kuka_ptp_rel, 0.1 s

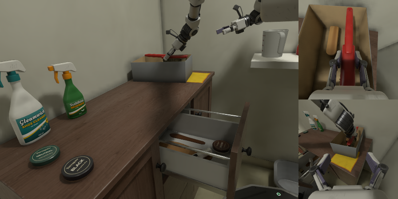R joints 110 2 87 94 -69 26, 639 -61 1059, 23 93 -29, 97 -25 -4, 96. L joints 96 -14 54 -64 -44 -62, 755 225 939, 41 56 -72, 81 -59 0, 35. Torso joints 792. Camera -370 594 1153, 91 -18 -38, -23 -97 -10

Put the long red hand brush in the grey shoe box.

L: PTP_REL {A1 -2.08, A2 0.20, A3 -2.25, A4 -0.37, A5 -0.31, A6 -0.15}
L: GRIP(0.0)
